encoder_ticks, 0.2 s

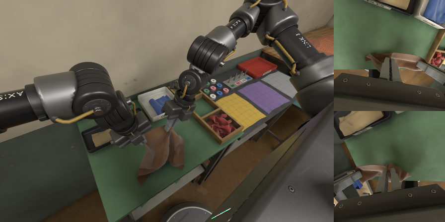R joints 112 21 -110 128 -51 0 21, 412 -53 155, 6 33 -94, -6 -94 -33, 9. L joints 103 23 -97 124 -65 5 9, 421 61 156, 1 -30 -95, -7 -95 30, 3. Torso joints 752. Base. Camera 161 175 615, 52 -43 -74, -60 -80 5
3322,2283,799,3508,1470,2052,2292,9,3222,2310,946,3464,1312,2101,2154,3,752,0,0,2048

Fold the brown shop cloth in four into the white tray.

3296,2283,772,3452,1488,2040,2226,5,3195,2311,928,3403,1318,2084,2082,2,753,0,0,2048
